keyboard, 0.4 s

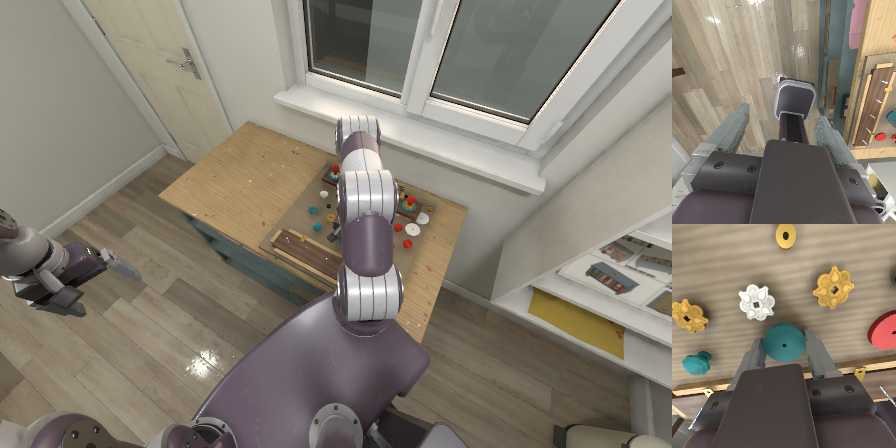R 43 844 469, 0 100 0, 87 0 -49, 57. L -451 490 157, 0 100 0, 73 0 68, 94. Base. Head -43 57. Camera 885, 0 84 54, 100 0 0

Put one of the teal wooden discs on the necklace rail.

R> a66 r43 w11 x8
